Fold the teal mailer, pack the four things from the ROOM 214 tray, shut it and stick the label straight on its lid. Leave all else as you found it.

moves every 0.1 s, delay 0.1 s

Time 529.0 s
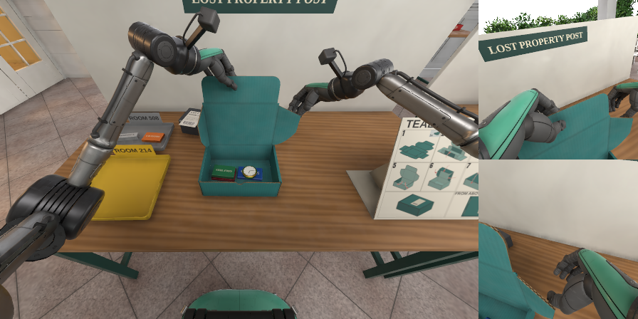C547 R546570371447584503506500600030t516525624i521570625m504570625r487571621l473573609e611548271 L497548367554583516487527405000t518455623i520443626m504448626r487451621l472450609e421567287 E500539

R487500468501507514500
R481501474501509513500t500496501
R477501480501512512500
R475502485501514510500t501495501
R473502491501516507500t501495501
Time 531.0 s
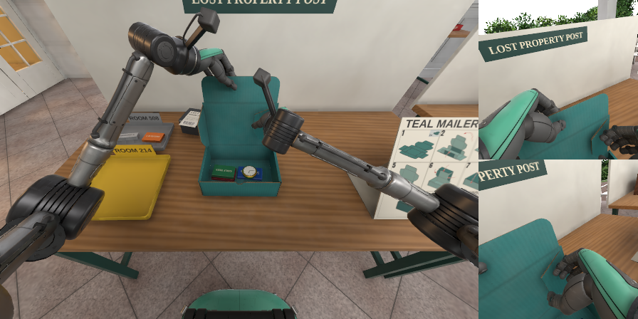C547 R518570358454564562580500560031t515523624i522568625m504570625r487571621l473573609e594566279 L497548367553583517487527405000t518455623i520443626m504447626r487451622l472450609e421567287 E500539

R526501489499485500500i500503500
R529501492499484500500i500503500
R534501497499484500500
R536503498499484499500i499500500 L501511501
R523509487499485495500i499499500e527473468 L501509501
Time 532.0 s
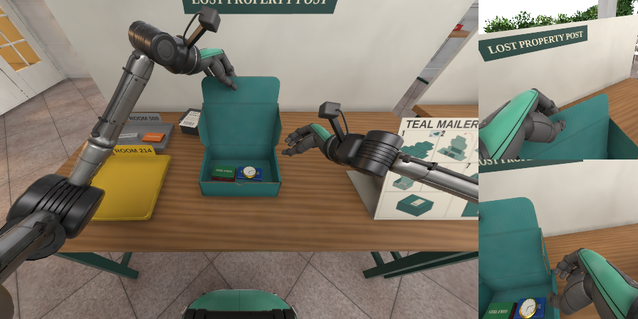C547 R535579338441575530541495591032t515523624i521571626m504570625r487571621l473573609e623549250 L497548367553583516487526404000t518455623i520443626m504447626r487451622l472450609e421567287 E500539

R491517485497488488500
R489515487497488488500
R488514491498488489500
R488513495498488488500
R487513499497488488500
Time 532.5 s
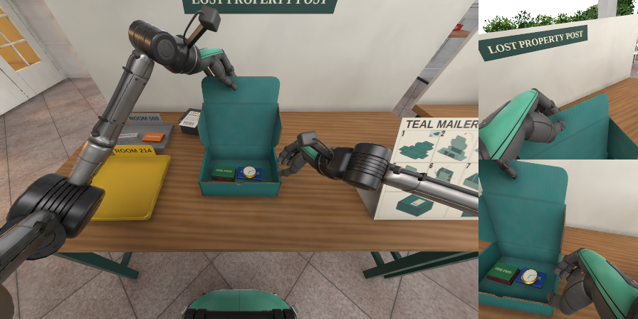C547 R531588329454587515519493598032t515523624i521571626m504570625r487571621l473573609e621551252 L497548367553583516487526404000t517455623i520443626m504447626r487451622l472450609e421567287 E500539

R488513501497489489500
R492513501499493493500
R498512500
R500510499500500500500
R501508500
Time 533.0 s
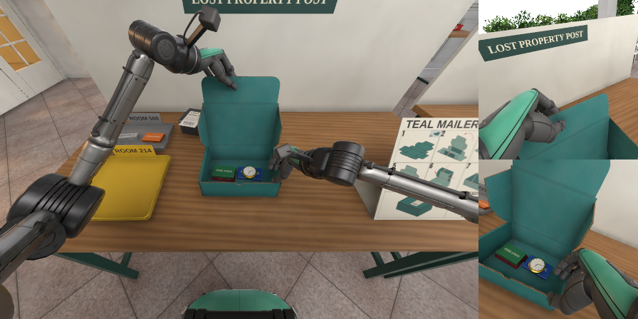C547 R526595328466594506502494600032t515523624i521571626m504570625r487571621l473573609e617555258 L497548367553583516487526404000t517455623i520443626m504447626r487451622l472450609e421567287 E500539

Rr500500501
hold
Rr500501502
Rr500502501
hold
Rr499503501 L501502501502499500500
R500502500 L500502500507499499500
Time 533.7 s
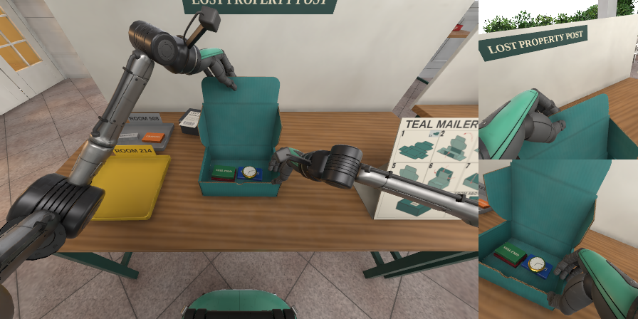C547 R527596329466594507503494600032t515523624i521571626m504570625r488570621l473573609e617556258 L497548367553583516487526404000t517455623i520443626m504447626r487451622l472450609e421567287 E500539

Rr499503502 L500503500512499499500
L500504499515499499500
Rr499503502 L500506499517499498500
R500503500 L500508500518500498500
Rr499503501 L500511501518500498500
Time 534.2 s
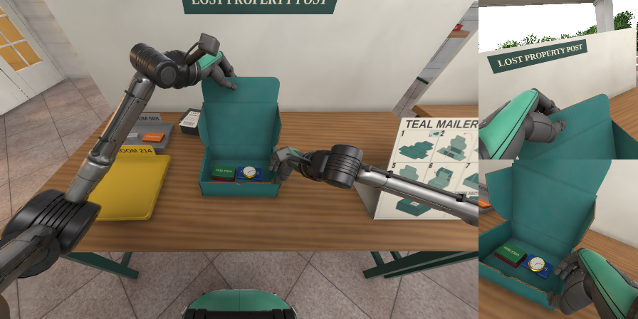C547 R526596329466594507503494600032t515523624i521571626m504570625r488570622l473573609e617556258 L496548367555577534489547412000t518455623i520443626m504448626r487451621l472450609e418573282 E500539

L500514501517499498500
Rr500503501 L500517502517499498500
L500521503517499498500
L500524504517500498500
L500527505517500498500i499527486l501502499
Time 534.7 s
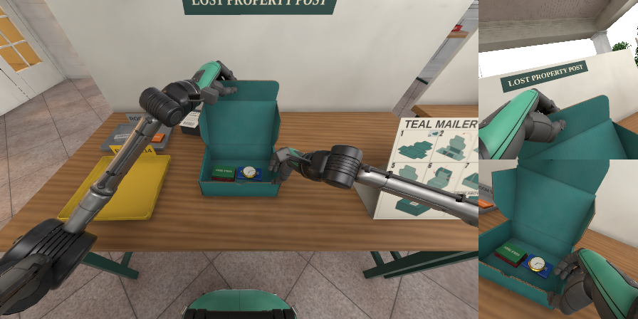C547 R526596329466594507503494600032t515523624i521571626m504570625r488571622l473573609e617556259 L496550368558559556491573432000t518454623i520442626m504447626r487451622l472450609e416583272 E500539

L500531505516499497500
L500534505515499497500
L500537506515499497500
Rr499503500 L500538507515500497500
L500539510514500497500
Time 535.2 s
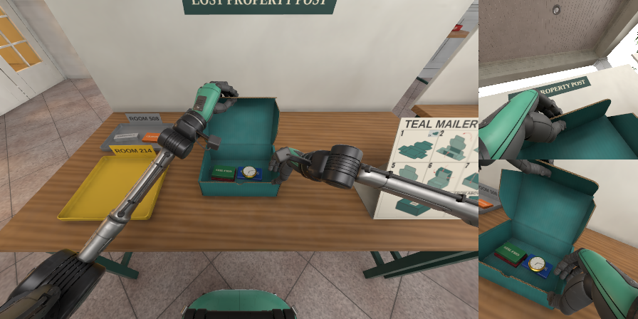C547 R526596329466594507503494600032t515523624i521571626m504570625r488571622l473573609e617556258 L496559370559535572494592461000t517457624i522445625m504445626r486446623l471447610e421592261 E500539

L500537511512500497500
L500527506505500497500
Rr499502501 L499514498
L499500487491501498500
L499489479487501499500
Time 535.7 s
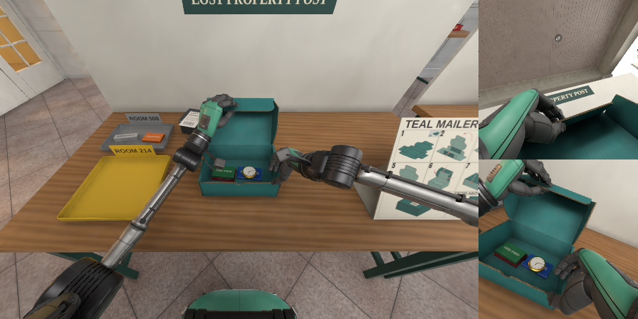C547 R526596329466594507503494600032t515523624i521571626m504570625r487571621l473573609e617556258 L497567372559517579496598482000t515458624i521447625m503444627r486444624l471445611e428596258 E500539

L499483474483501499500
Rr500503502 L499480472480501500500t506458473i498522489r503511495l502506498
L499480471479501500500
L499482473480501500500e481493501
L499490484486500500500i499523488r501507497e488495503
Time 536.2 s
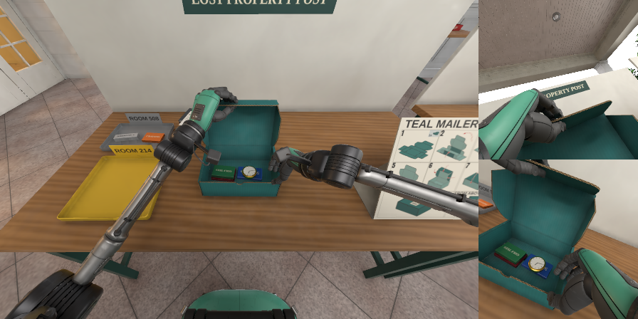C547 R526596329466594507503494600032t515523624i521571626m504570625r487571622l473573609e617556258 L496557359559537572493591459000t516458624i521446625m504446626r487446623l471448610e419595253 E500539

L500497494
hold
hold
R500501500t500496500i500503499m500503500r499507501l500503500 L499499501499500499500t503467482i500519491m501511495r501504498l501502499
R500498500t500491500i500508499m500509500r499512501l500507500 L499497500t501488496i500507498m500504499r500501499l500501500
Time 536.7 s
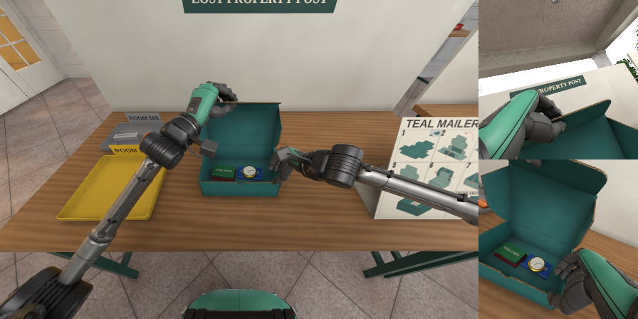C547 R526595328466594507503494600032t515523624i521571626m504570625r488570622l473573609e617556258 L496554354559546567493585448000t516458624i520446625m504446626r487447622l471449610e416593254 E500539

R501495497i500508500r500513501 L499494496t500501500i501500500m500499500r500499500l500499500
R502492493r500508499l500505500 L499491489i501499500r500498500l500498500
R502491492r501500499l500503500 L495485478t500501499i500498499m500498499r500498500l501497500
R504492494r500497499 L489483471499500500500t500501499i500498499m500497499r500497500l500497500
R514493499500499501500r500497500 L477490479493502501500t500506500i501495500m500494500r500493500l501494500
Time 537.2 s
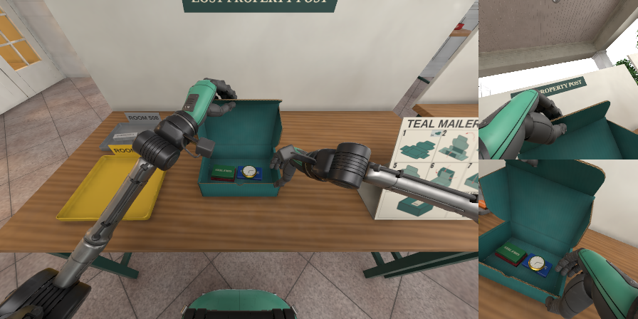C547 R527593326466594506503495600049t515515624i521579625m504579625r487583622l473581609e618554256 L495550349559546567493585448001t516461624i520444625m503445626r487445622l471447610e415593252 E500539

R525494505499498501500r500498500 L466499492487505503500t500511500i501489500m501490499l501486500
R530494511499497501500 L461504500483506504500t500515501i501485501m501487500r501490499l501482500
R527491516499495502500 L461505501482506504500t499517500i500483500m500485500r501487499l499483500
R521488520498494503500 L463505502482506504500t499515500i500486500m500486500r500483500l500485499
R515484525497493504500 L466505505483506504500i500493500
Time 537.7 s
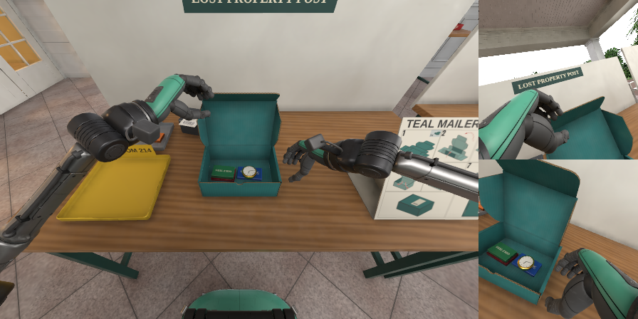C547 R538589329464593503498496600050t515514624i521579625m504579625r487580622l473582609e623546249 L479550344561562550485571431033t516476624i521427626m504429625r488433621l472427610e392576250 E500539

R508482528498492505500e496497513 L470507510483506504500i500498500m500496500
R503482529498491505500 L474510515482506504500l501499500
R500482529498491504500 L478511519482506504500
R499482529497491504500 L482511522482506504500
R498482529498491504500 L485512524483506504500
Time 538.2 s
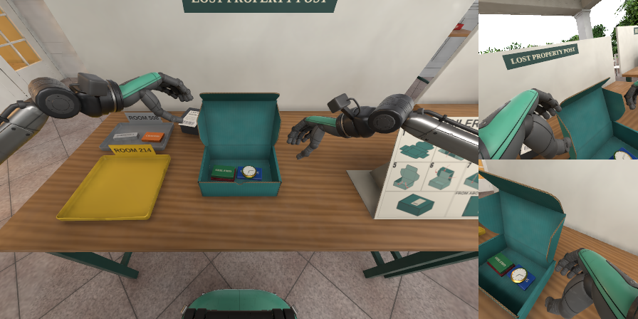C547 R542579343456590493483499599050t515514624i521579625m504579625r487580622l473582609e621545256 L463554349559578522472545415050t515486624i521420625m504420625r487421622l472418609e382559254 E500539

R498482529498492505500 L488513525483505504500
R499481529498492505500 L493514524483505504500
R499482529498492504500 L499514524483506504500
R499482529498491504500 L509514523483506504500
R498483527498492504500 L516514521484505504500
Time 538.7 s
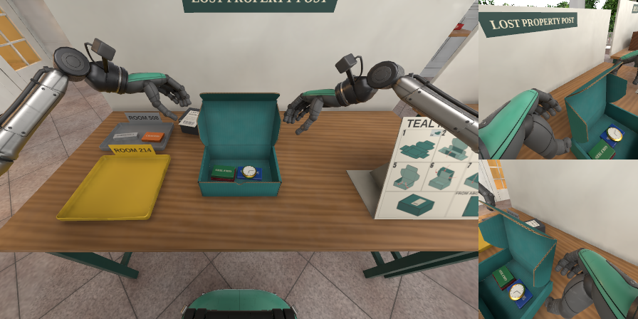C547 R541569357451585482467501595050t515514624i521579625m504579625r487580622l473582609e612548270 L458562360554584489460514409050t515486624i521420625m504420625r487421622l473418609e393558272 E500539

R499489517499495502500 L513509513490503503500
L505503505
R500499499500500500500
hold
hold
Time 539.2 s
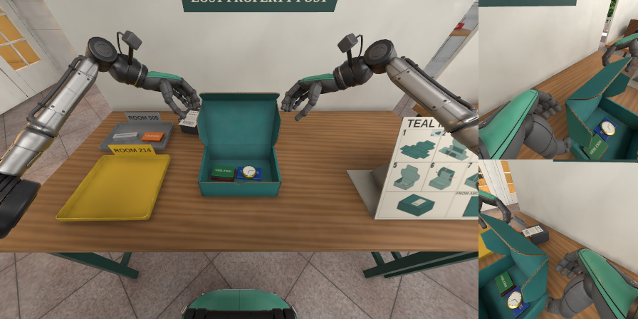C547 R541564365450583476459502591050t515514624i521579625m504579625r487580622l473582609e604547278 L463565365549583474455498411050t515486624i521420625m504420625r487421622l473418609e402555282 E500539

hold
hold
L501499499
R500499498 L501498498
hold
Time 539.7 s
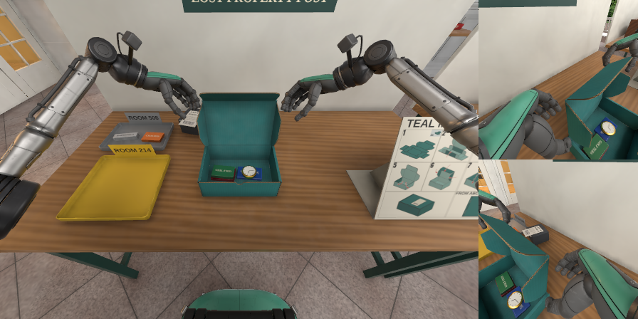C547 R540565365449583476460502591050t515514624i521579625m504579625r487580622l473582609e604547278 L463565365549583474455499411050t515486624i521420625m504420625r487421622l473418609e402555282 E500539

hold
hold
R481502505498499500500 L515505503497499500500
R463504508496498500500 L529509505495498500500
R463504502 L530507500497498500500
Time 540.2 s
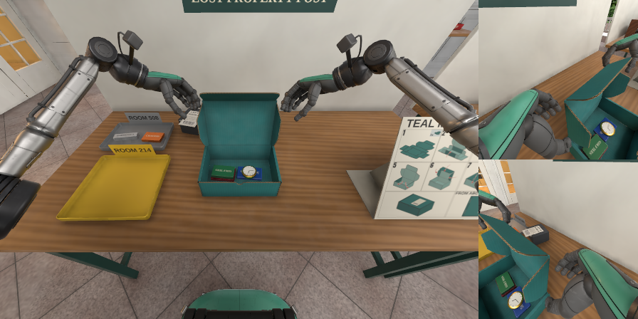C547 R538565365449582475459503591050t515514624i521579625m504579625r487580622l473582609e603547280 L465566365549583473456497410050t515486624i521420625m504420625r487421622l473418609e403556283 E500539

R476502492501500500500e500500500 L520503492501499500500
R489503478506500500500 L511504478506500500500
R497507468510500501500 L504508468510500500500
R500512464512500501500 L500513465512500500500
R500515466512500500500 L499515468512500500500e472510464
